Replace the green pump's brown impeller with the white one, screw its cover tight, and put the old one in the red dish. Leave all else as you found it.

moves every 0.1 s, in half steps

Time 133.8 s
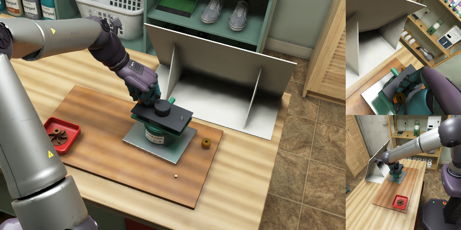C548 R492703452501600501597500475017t516529624i525562626m506560625r490543556l478542551e430610385

R499498502500650500500
R500498500499642502500
R500498500499630502500
R500498500499612502500
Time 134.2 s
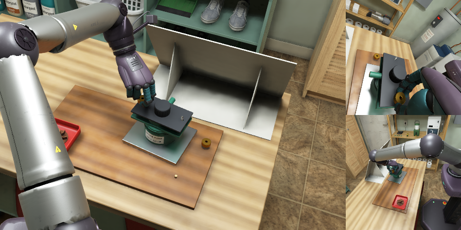C548 R491703452501600500550500414017t515529624i525562626m506561625r490543556l478542551e437624400

R500498500499596502500
R501498498499580502500
R501498498501568502500
R501498498502550501500i496483493m499487494
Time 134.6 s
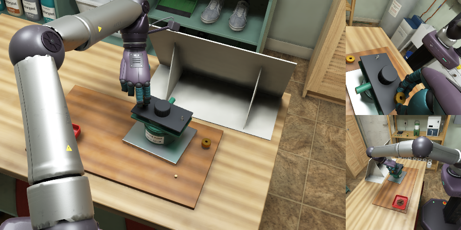C548 R491703453501600500505500400017t512530624i525561626m507562626r490543556l478542551e445629406

hold
Rt511523492
R501498498499506502500
hold
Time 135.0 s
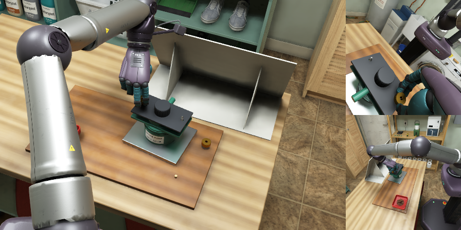C548 R492703453501600500493500400017t511530624i525560626m507562625r490543556l478542551e448629407

Rt513523492
hold
R501498498502502501500t510517495i496488496m499491496
Rt503505499i499497499m500497499
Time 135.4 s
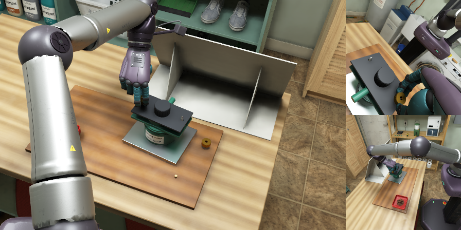C548 R492703453500600499492499400017t512529624i525560626m507562625r490543556l478542551e448630407

R501498498502504501500t499499500i500501500m500501500
R501498498500502500500t500497500i500503500m500503500
R501494498500492500500t500495500i500506500m500505500r500500501
R501478496500460500500t503493500i500510499m500508499r500499502l500500503
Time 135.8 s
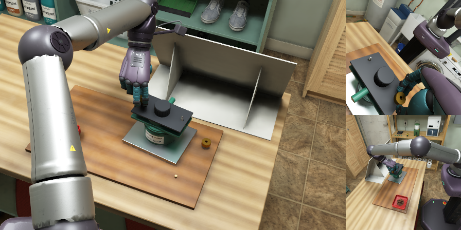C548 R491703453500600500492500400024t511526624i525565626m507565626r490543556l478542551e448629407

R505458495502426501500t503497500i499508499m500505499r500498506l501498505
R522436489502404501500i498503500m500502500r500499504l501497504
R547426482500394500500t502497500i499503500m500504500r500499506l501498504
R585424471500384500500l500499504
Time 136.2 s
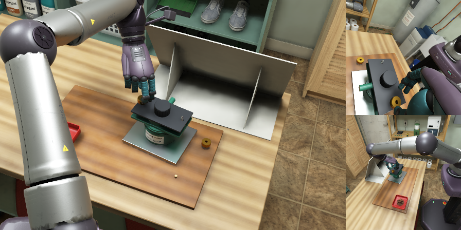C548 R494695452500600501535501406035t514522624i524572625m507571625r490541562l479539556e442622400

R616434463501374498500i500502500r500500504l500500503
R639456455501364498500r500500502
R648484453499356496500
R643522454499352496500
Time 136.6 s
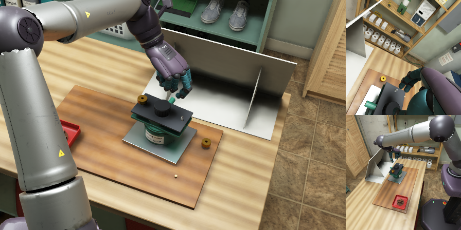C548 R513687446498600501587502451040t515519624i524574625m507574625r490540565l479539559e442606387

R628556458499354496500
R598580467501368496500
R571588474503384497500
R551590481503398497500
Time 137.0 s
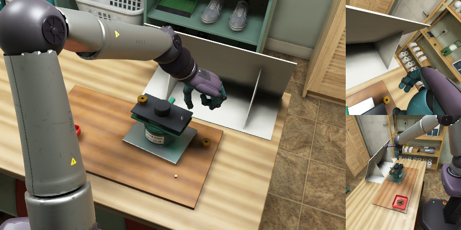C548 R531697441498600499597502524040t515519624i524574625m507574625r490540566l479539559e456596378

R535586485503410497500
R524584488502420499500
R517580492502426499500
R514578494502430499500
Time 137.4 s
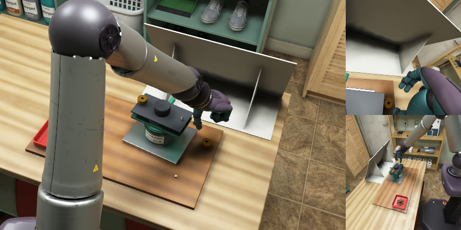C548 R536711440500600499576501565040t515519624i524574625m507574625r490540566l479539559e476595376

R510572494504432501500
R507566498504430501500
R504552499504438501500
R504530501504458501500
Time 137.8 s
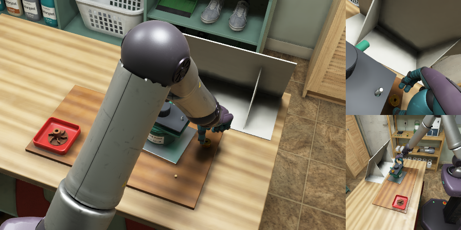C548 R537723439500600499547501588040t515519624i524574625m507574625r490540566l479539559e502599369

R502512501504478501500
hold
hold
hold
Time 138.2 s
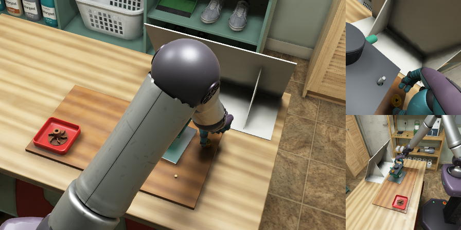C548 R537724440500600500538500593040t515519624i524574625m507574625r490540566l479539559e510601364

R499508498
R497518497t500504501i500495500m500496501
R497526497
R497526497t500504500i500495500m500495500
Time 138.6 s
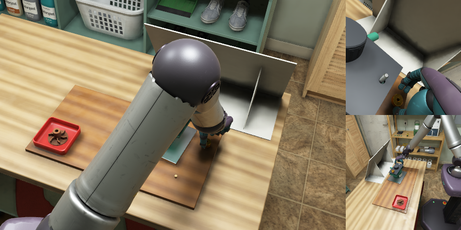C548 R537727439500600500538500592034t515522625i524570625m507571626r490540566l479539559e510602366

R499522498t500505500i500495500m500494500
R499516498t500505500i500495500m500494500
Rt500504500i500495500m500495500
Rt500505500i500494500m500494500
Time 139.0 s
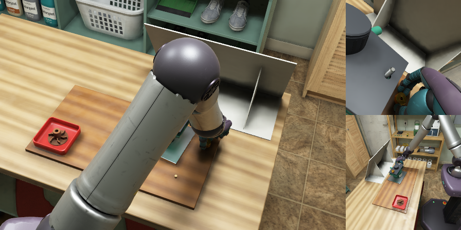C548 R537730439500600500538500592023t515527625i524564626m507565626r490540566l479539559e511604368

Rt500505500i500494500m500499500
Rt500501499i500499499m500498499
R499502498500498500500t500507498i499497499m499495498
Rt501513496i498495498m499492497r500500497l501500497
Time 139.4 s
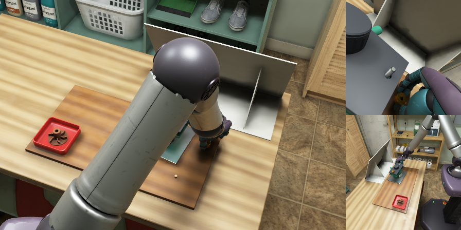C548 R537730439500600500538500593020t515528624i524562625m507564626r490540566l479539559e511604369

Rt501512497m499494498
Ri499495498m500494498r500500497
R501492498r500500497l501500498
R501478498l500500498
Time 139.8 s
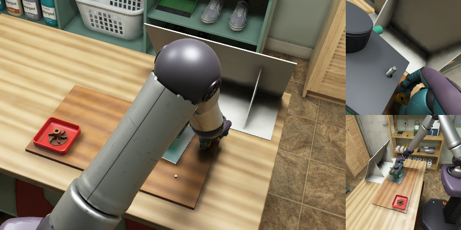C548 R537730439500600500537500593019t515529624i524562625m506563625r490540562l479539556e511604368

R499470498500490500500r500500497l500500498
R496468499500472500500r500501497l500500498
R499470498498456499500
R501464498500438500500i499495499r500501498l500501498e631570362
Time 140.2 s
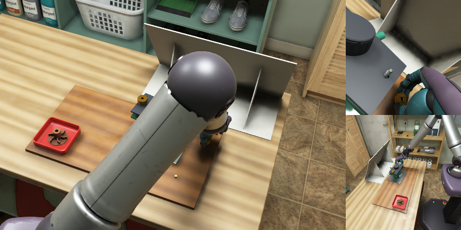C548 R536726439500600499527501596019t515529624i524562625m506563626r490541558l479539553e519605359

R502450501501426498500t501513497i499494499m500493498r500501498e639602349
R500438500502414501500t501515496m500492497e629624357
R500424500504400501500t501516495i499493497r499501499l500501499e613644382
R499412498504384501500m499491496r499501499e593650426
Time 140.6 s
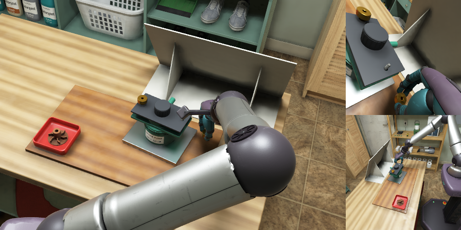C548 R536718439501600498483502599018t515529624i524561625m507563626r490542557l478541552e539621338

R494404498503370503500l500501499e570636480
R488400497501362502500i499493498r500501499e546608536
R482404497501358502500e523576583
R474406497499356502500e504550615
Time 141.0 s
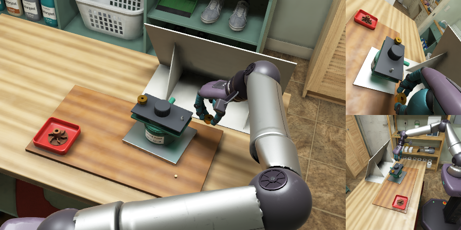C548 R536703439502600500423501564018t515529624i524561625m506563625r490543556l478542551e548640338

R466412497499356502500
R455416498498356501500
R441436496498356501500
R424464498496356501500e439470632
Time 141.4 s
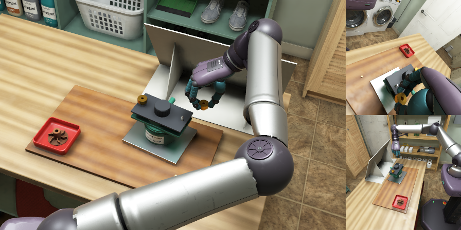C548 R530691439501600502400501491018t515529624i524561625m506563625r490543556l478542551e545642358

R424502498496356499500e425450621
R434536498496356499500e418444608
R453552497498368499500e430460589
R474548497498386501500e442472567
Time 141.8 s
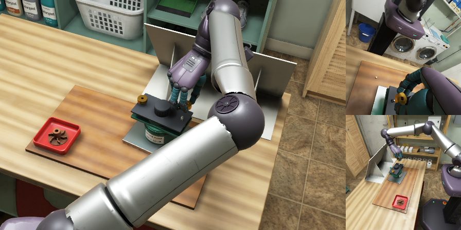C548 R520694439501600501435501424018t515529624i524561625m506563625r490543556l478542551e534635374

R487534496498418501500e459480545
R495516496498452499500
Rt500515496
hold
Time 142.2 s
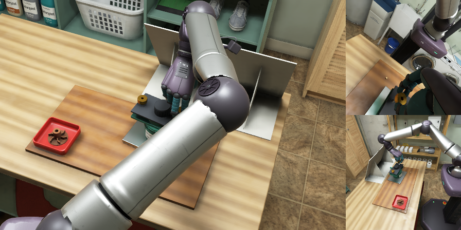C548 R518698439500600500466500406018t515529624i524561625m506563625r490543556l478542551e528632380

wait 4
R498500499
hold
hold
R498498499
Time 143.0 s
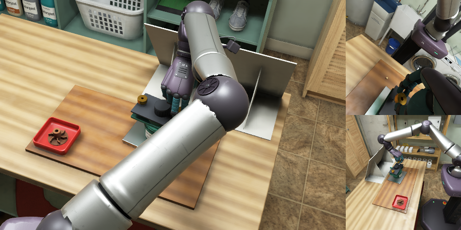C548 R518698439500600500467500406018t515529624i524561625m506563625r490543556l478542551e528632380

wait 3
R501500496
R504504495500498500500
R504508495500488500500
R501510496500476500500
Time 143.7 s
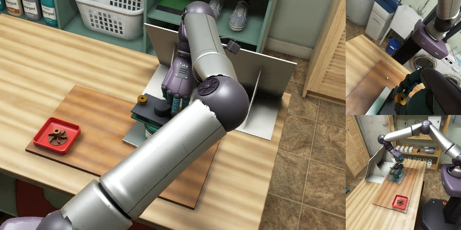C548 R519699439500600500468500405018t515529624i524561625m506563625r490543556l478542551e528633380

R499512498500468500500
R498514499500464500500
R498514499500464500500
R499514498500466500500
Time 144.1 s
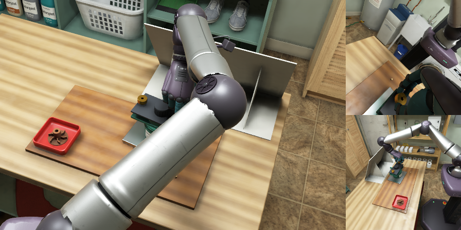C548 R519701439500600500486500401018t515529624i524561625m506563625r490543556l478542551e527633381

R499508498500476500500
hold
hold
hold
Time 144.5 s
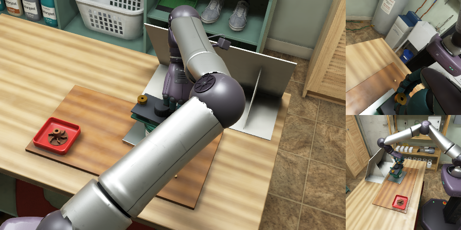C548 R519702439500600500496500400018t516529624i524561625m506562625r490543556l478542551e527632382

R499500498500504500500t498516495i498493498m501493497
R499500498500522500500
R499502498500548500500
R499502498500584500500
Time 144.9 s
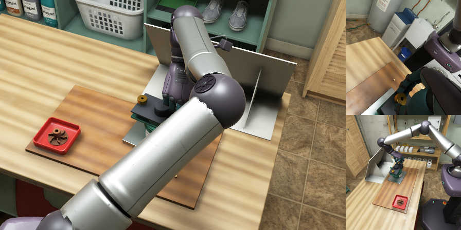C548 R519702439500600500487500401018t514529624i524561625m507563625r490543556l478542551e527633381

R497502497500616500500
R497502497500638500500e542506445
R496502499499648502500t502516495i499494498
R498500499501652502500
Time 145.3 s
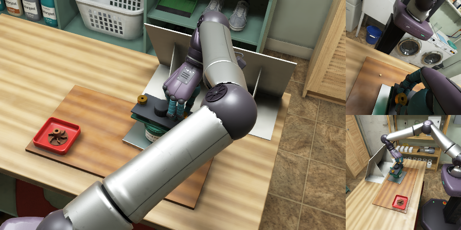C548 R519702438501600500429501430018t513529624i524560625m507563625r490543556l478542551e533633375

R498500499501652502500
R498500499501654502500
R500500500501654502500t503516496m499491497
R500500500501654502500
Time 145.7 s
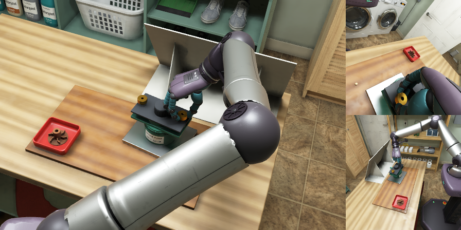C548 R518702438501600500400501505018t513529624i524561625m507564625r490543556l478542551e537626357

R500500500502654501500
R500502500500654500500
R500502500500654500500
R501502498500654500500
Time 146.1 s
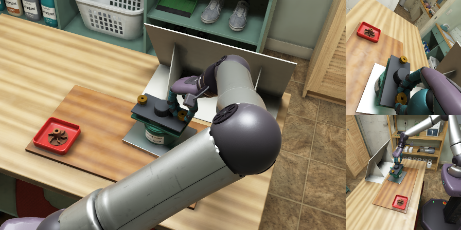C548 R518702439500600499436501577018t514529624i524561625m507563625r490543556l478542551e529609343

R503502497502648499500
R503502497502624499500
R504502495502594499500
R504502495502572499500e391454543
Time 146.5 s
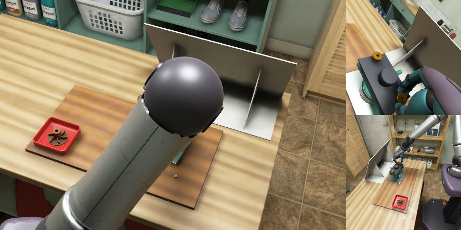C548 R518702439500600499502501600018t514529624i524561625m506563625r490543556l478542551e506593346

R504502495501562498500
R504502495501558498500
R503502497501554498500e392480553
R504502495500552500500
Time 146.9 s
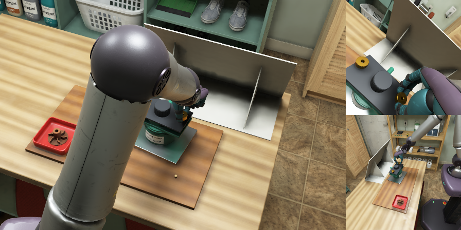C548 R518702439500600500534500594018t515530624i524561625m507563625r490543556l478542551e490588354

R504502495500550500500
R504502495500550500500e397500550
R502502494500550500500
R502502494498550499500e404510548
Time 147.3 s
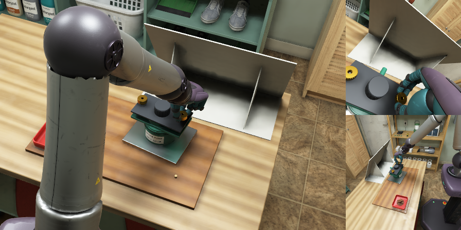C548 R518702439499600500558500582018t515530624i524561625m507563625r490543556l478542551e474587361

R502502494498556499500e401516550
R502502494499572498500e393526556
R504502495499588498500
R504502495499604498500t502515496i498492498
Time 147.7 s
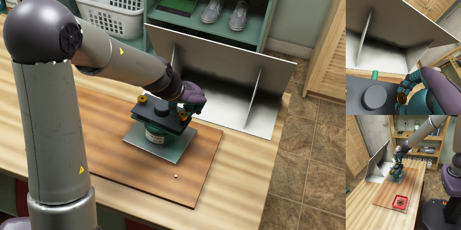C548 R518702439499600500582501557018t515530624i524562625m507564625r490543556l478542551e459590369

R504500495499622498500
R502500494499638498500
R502502494499648498500e442588598
R500502494498652499500
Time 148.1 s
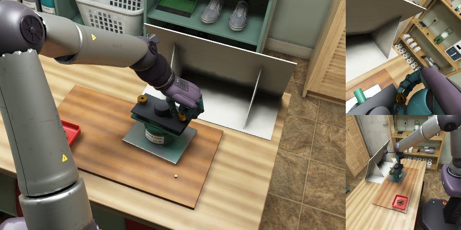C548 R519702439500600501600501490018t517529625i524561625m506562625r490543556l478542551e444601382

R500502494498652499500
R499502496498652501500
R499502496498652501500t499517495m500493498
R499502496498652501500
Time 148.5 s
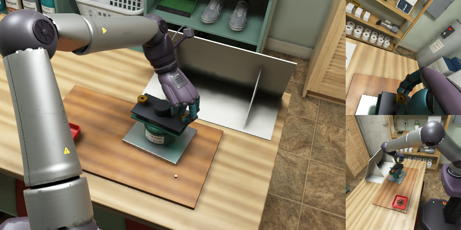C548 R519702439501600501560501420018t516529625i524561625m507562625r490543556l478542551e446615397

R499502496498652501500
R497502495499652504500
R497502495499650504500
R499502498499640504500
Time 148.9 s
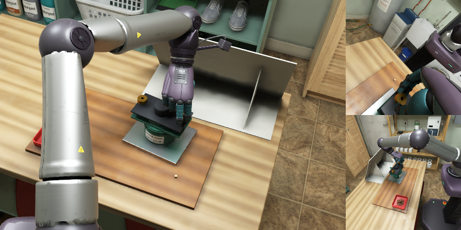C548 R519702439501600501481501402018t515529625i524561625m507563626r490543556l478542551e460625406

R499502498499618504500
R499502498499586502500e543516508
R498502499501550502500
R498502499
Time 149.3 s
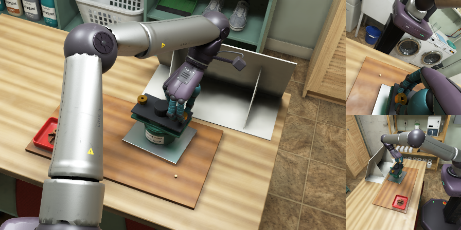C548 R519702438501600500433500425018t514529624i524561625m507563626r490543556l478542551e469628408

Rt503516495m499492497
hold
hold
R501498498500500500500
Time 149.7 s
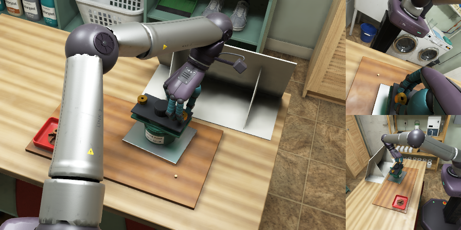C548 R519702439500600500431500428018t515529624i524561625m506563626r490543556l478542551e469628408

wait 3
R499502498500502500500t501511497i499495498m500494498
Rt500502500i500499500m500499500e496510505
R498502499t500498500i500501500m500502500
R498502499500496500500t500497500i500504500m500504500
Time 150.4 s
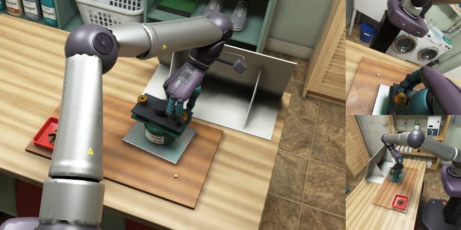C548 R519702439500600500430500428021t515528625i524562626m506564626r490543556l478542551e469629408

R498498499500476500500t500494500i500509500m500507500r500500501l500500501
R499494498500450500500i500509500r500499504l500499504
R499490498500414500500t500498500i500505500r500497505l500499503
R499488498500384500500i500501500r500498506l501498505
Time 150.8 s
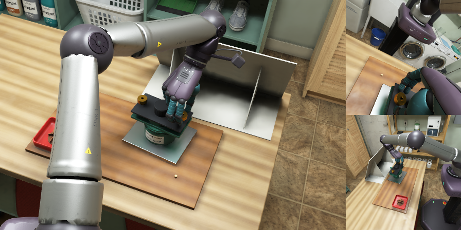C548 R518702439500600500447500415034t515522625i524571626m506571626r490541559l478541554e466629408

R499490498500362500500i500499500m500500499r500500504l500500503
R501492498498352499500r500500504l500500503e399462468
R501494498498348499500r500500502e395450452
R501496498498348499500r500500502
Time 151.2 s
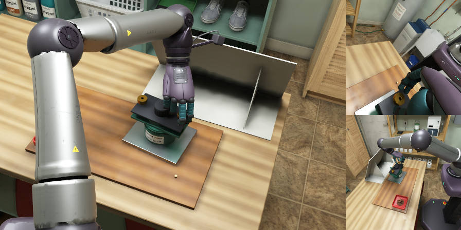C548 R518701439500600501521501402033t515523625i524570626m506571625r490540564l478540558e452623404

R501496498499348498500l501500501
R501496498499348498500r500500501
R499496498499348498500
R499498498501348498500l500499501
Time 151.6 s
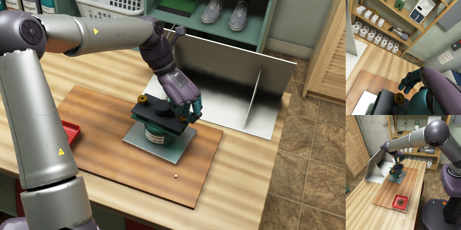C548 R518701439499600500586501449033t515523625i524570626m506571625r490540566l479540558e441610390

R499498498501348498500
R497500497501352498500
R497500497501364498500
R497500497502378501500
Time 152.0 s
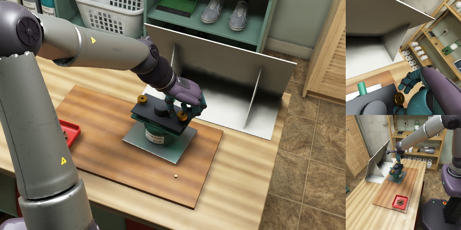C548 R518701439500600499596501527033t515523625i524570626m506571625r490540566l478539559e447596375

R498498499502392501500
R501496498504412501500e613458436
R502494499504430499500
R502494499504442499500
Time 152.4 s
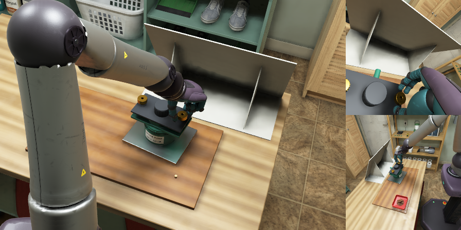C548 R518701439499600499569501572033t515523625i524570626m506571625r490540566l478539559e464588365

R502494499502448499500
R501494496502450501500e595494449
R501496496502452501500
R501496498502450501500
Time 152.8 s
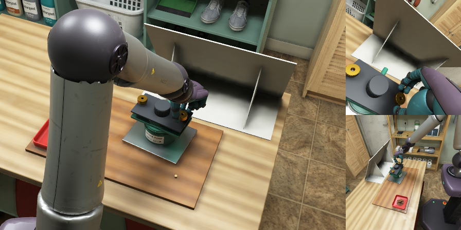C548 R518701439500600499547501588033t515523625i524570626m506571625r490540566l478539559e479587357

R501496498502446501500e601510451
R501496498502444501500
R501496498502444501500
R500496500502444501500e590526460
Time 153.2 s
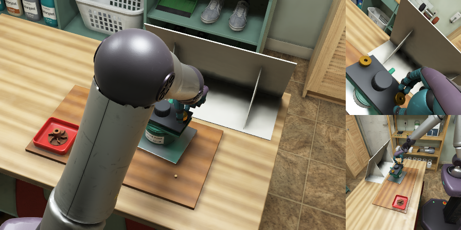C548 R518701439500600499519501598033t515523625i524570626m506571625r490540566l478539559e495589350

R500498500502426501500
R500498500499398502500e624560466
R501496498501372502500
R502496499501356502500
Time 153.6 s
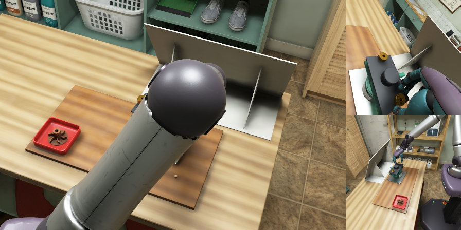C548 R518701439500600499471501596033t515523625i524570626m506571625r490540566l478539559e512597345

R503496497501350502500
R503500497502348501500
R501502496500348500500
R499504496500350500500
